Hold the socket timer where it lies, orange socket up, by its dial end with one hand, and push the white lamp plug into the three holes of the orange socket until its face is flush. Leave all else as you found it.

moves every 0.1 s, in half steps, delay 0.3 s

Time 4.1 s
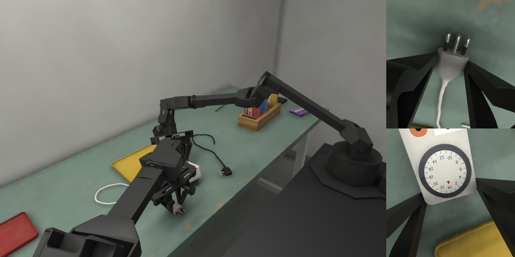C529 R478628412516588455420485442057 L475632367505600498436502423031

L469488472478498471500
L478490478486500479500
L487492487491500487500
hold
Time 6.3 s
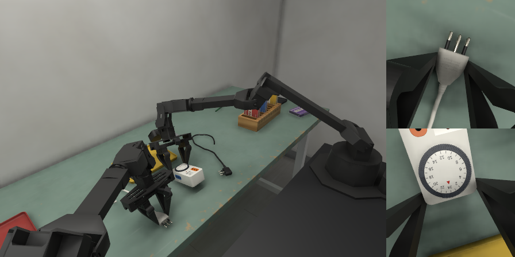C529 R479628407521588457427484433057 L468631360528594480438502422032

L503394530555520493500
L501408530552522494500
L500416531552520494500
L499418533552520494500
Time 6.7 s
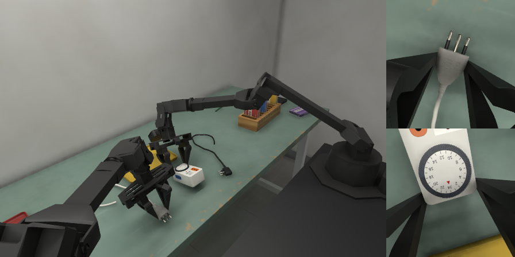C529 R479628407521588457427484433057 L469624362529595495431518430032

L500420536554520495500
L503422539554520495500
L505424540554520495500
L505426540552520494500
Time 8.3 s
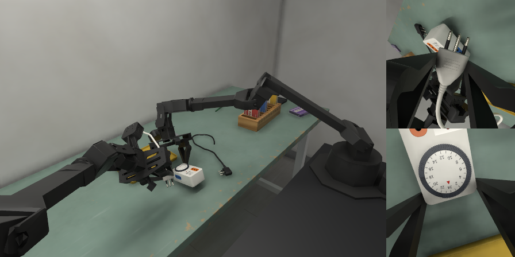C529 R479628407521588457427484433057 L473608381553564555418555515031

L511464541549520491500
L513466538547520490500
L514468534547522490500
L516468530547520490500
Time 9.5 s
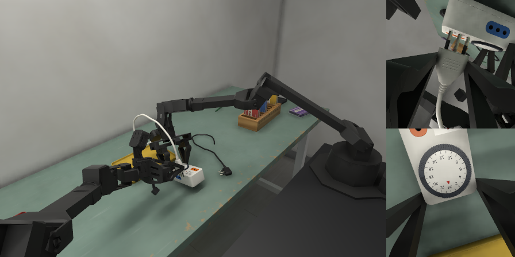C529 R479628407521588457427484433057 L478607392575525561434538565031

L551464550517502493500
L554468544513502495500
L543470535
L529472528
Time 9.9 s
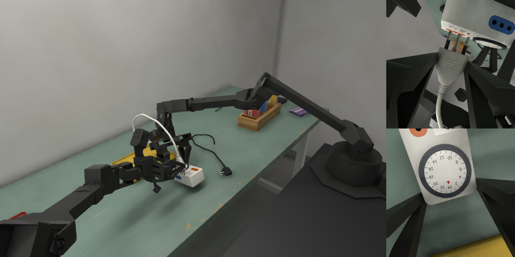C529 R479628407521588457427484433057 L481606395576522562435537566031

L514472521
hold
hold
hold
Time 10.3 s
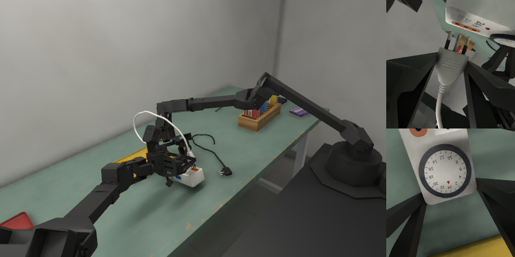C529 R479628407521588457427484433057 L488606400577519561436537568031

L502478505
L502484505505498498500
L503486504505500498500
L504486502
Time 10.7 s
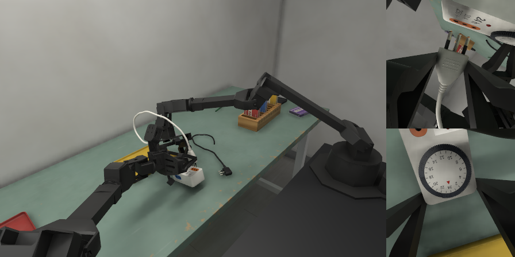C529 R479628407521588457427484433057 L488606401576519562436536568031

L505490498504502497500
L508492497
L512506493501504498500
L516516490497504501500
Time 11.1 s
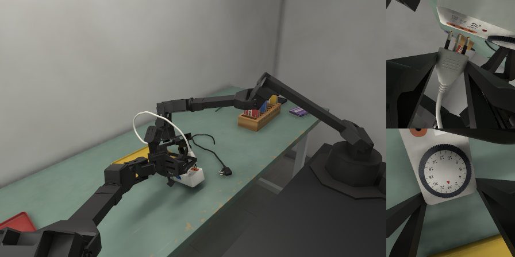C529 R479628407521588457427484433057 L487607401576519562436536568031

L518514491
hold
hold
L513502495
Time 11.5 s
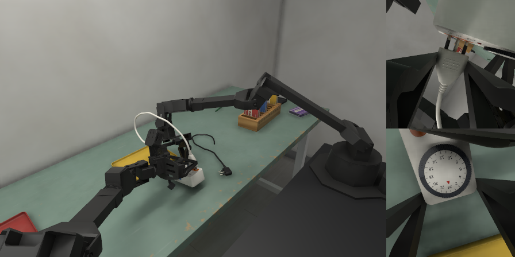C529 R479628407521588457427485433057 L488609400577519561436537568031

L513506495501502503500
L520526492498502504500
L528550485496504504500
L538572477492506507500
L547594468488510510500
L553606461486512511500
L561626454480514513500
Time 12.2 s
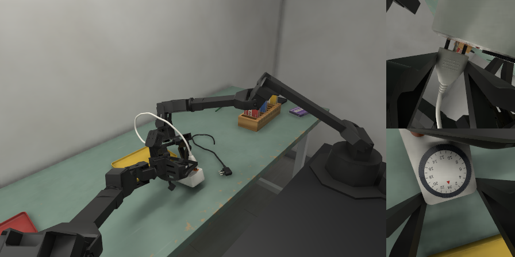C529 R479628407521588457427484433057 L488611400576519562436537567031

L561630452
L560622456
L546588469488510507500
L531544486494506504500
L519498498504502502500
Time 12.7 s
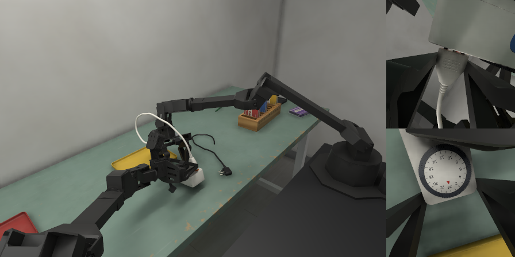C529 R479628407521588457428484433057 L488612400576519562436537568031

L506456505512500499500
L503438508513500500500
L500430509
L500428509
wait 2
L513474500503504504500
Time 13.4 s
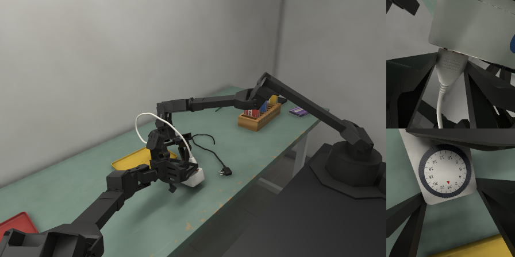C529 R479628407521588457427484433057 L488612400576519562436536568031

L527520491494508508500
L541564476485512513500
L553608459481516515500
L567646446479518514500
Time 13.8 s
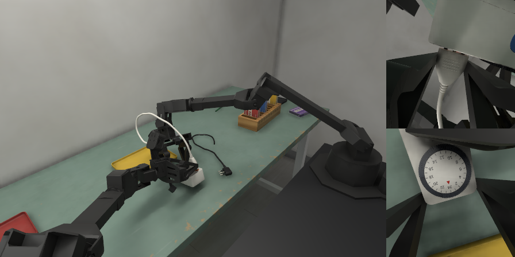C529 R479628407521588457427485433057 L488612400576520561436536568031

L578678432477518515500
L580684428
hold
hold
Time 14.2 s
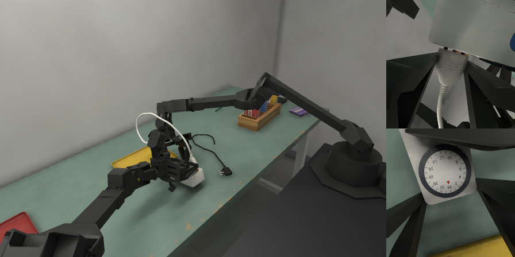C529 R479628407521588457427484433057 L489613400577522560436535568032

L577666435
L564630451474512507500
R493478501 L500464504507500499500
hold
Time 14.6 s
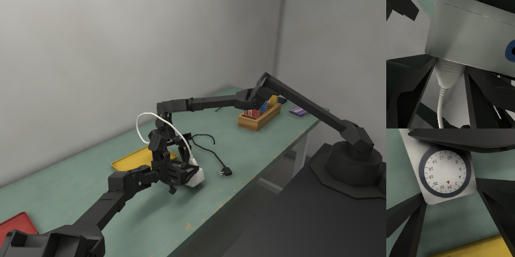C529 R479628407521588457428484433057 L489613400576520561436533569032

L500464504
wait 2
L496438509512500499500
R493476501501500507510 L494416513514498498500
R492468503501500507504 L496412513
R489462504500502509500 L496418512514500498500
R489458504500502509506 L498446508510500498500
R489454504 L502474505507500499500
R487436509501502507500 L503482504504500500500
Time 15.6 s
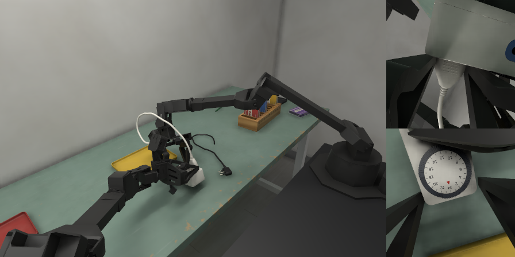C529 R479628407521588457427485433061 L489613400576520561436533569031

R488414519502500505500
R510396543506500505500
R541400567509498504500
R566414588513498502500
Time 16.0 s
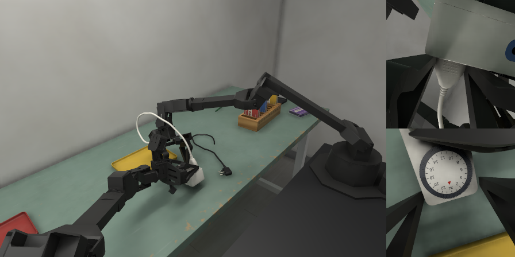C529 R479626407521587456427484434066 L489613400576520561436533569031

R583424599513498500500
R591442596514498498500
R594458589514498498500
R594464585514498498500
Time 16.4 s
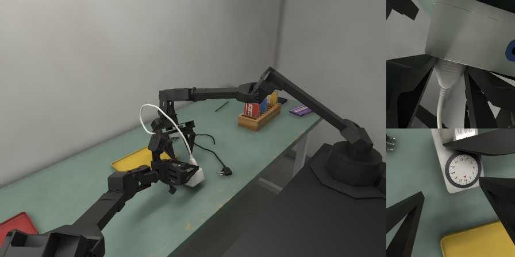C529 R486616416524588459428488432066 L489613400576520561436533569031

R595468583513498497500
R596470585512498499500
R593472582512498499500
R566472561
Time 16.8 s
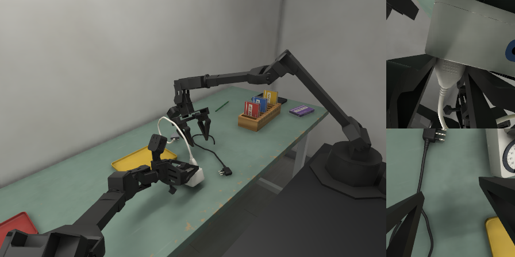C529 R501614430529589465429496430066 L489613400576520561436533569031

R536472536
hold
hold
R495470502
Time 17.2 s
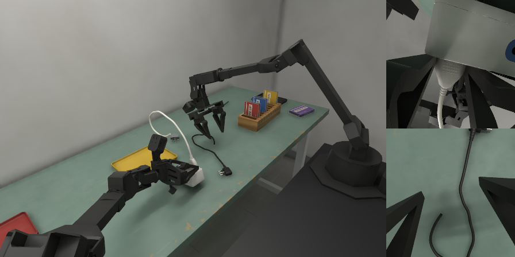C529 R515614442533589468429501430066 L489613400576520561436533569031

hold
hold
hold
hold
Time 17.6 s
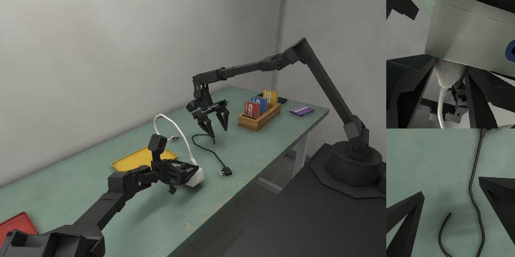C529 R517615442533589468429501430066 L489613400576520561436533569031

L503480504504500500510
L503480504504500500507
hold
L501482503503500499500
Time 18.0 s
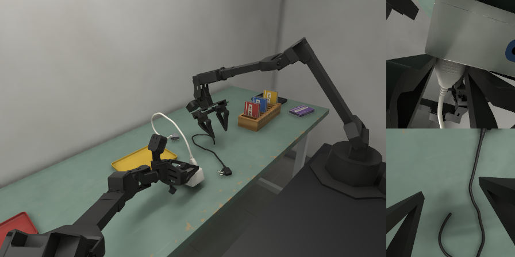C529 R517615442533589468429501430066 L489613400576520561436533569031

L500476504
L495442506507500499500
L488406507512500499514
L470394497510500498500
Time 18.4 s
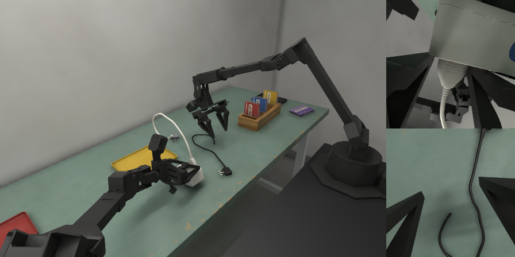C529 R517615442533589468429501429066 L489613400576520561436532569038

L450390480
L434402463
L426420452
L426432446508498497500
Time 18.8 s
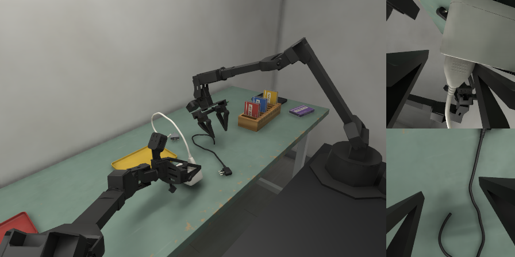C529 R517615442533589468429501429066 L488610399577520561436532570052

L434438445
L453440459
hold
L493446492
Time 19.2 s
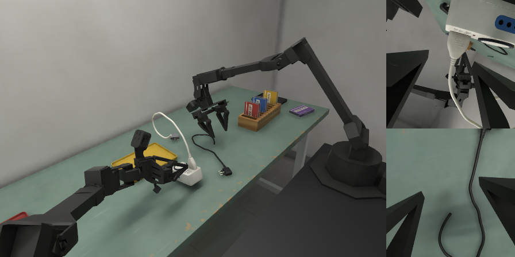C529 R517615442533589468429501429066 L477606391576520561436532570052

hold
hold
hold
hold
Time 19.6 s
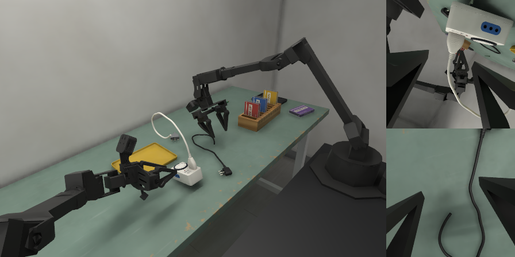C529 R517615442533589468429501429066 L472605387576520562435533569052

hold
hold
hold
hold
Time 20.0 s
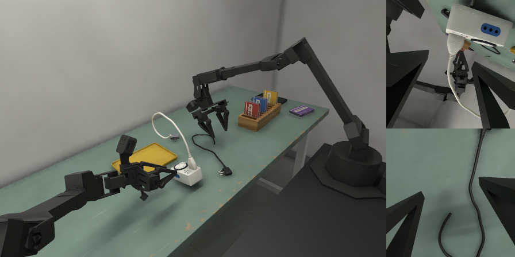C529 R517615442533589468429501429066 L472606387576520562435533569052

hold
hold
hold
hold
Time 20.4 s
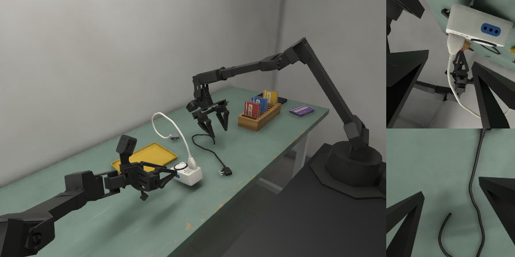C529 R517615442533589468429501429066 L472606387576520562435533569052

done
